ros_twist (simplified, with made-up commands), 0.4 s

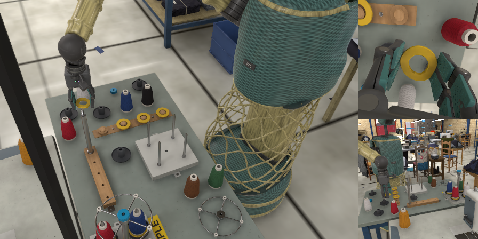R 813 -249 123, 0 0 -100, 89 -46 0, 52. Base. Camera 1147 662 980, -47 -52 -71, -78 62 6

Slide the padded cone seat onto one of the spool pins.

twist: {linear: {x: 0.070, y: -0.166, z: -0.086}, angular: {x: 0.00, y: 0.00, z: -0.56}}
gripper: {position: 0.052}
cmd_vel: {linear: {x: 0.000, y: 0.000}, angular: {z: 0.000}}
